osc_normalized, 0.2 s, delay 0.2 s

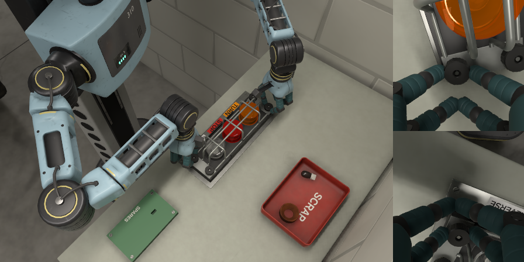R 357 -169 47, 0 0 -100, -8 100 0, 0, tips 19 -9 127, 19 4 126, -19 18 131, -19 -18 131. L 527 92 47, 0 0 -100, -84 54 0, 20, tips 19 16 130, 19 -20 131, -19 -6 127, -19 6 128. Base. Camera 596 -530 927, -24 44 -87, 91 40 -5

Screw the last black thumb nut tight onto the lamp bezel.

[0.000, 0.000, 0.000, 0.000, 0.000, 0.000, 0.81, 0.000, -0.007, 0.003, 0.000, 0.013, 0.003, 0.000, 0.014, 0.000, 0.000, -0.009, 0.006, 0.011, -0.032, 0.000, -0.001, 0.002, -0.402, 0.92, 0.000, 0.000, 0.000, 0.000, 0.000, 0.000, 0.000, 0.000, 0.000, 0.000, 0.000, 0.000, 0.000, 0.000, 0.000]
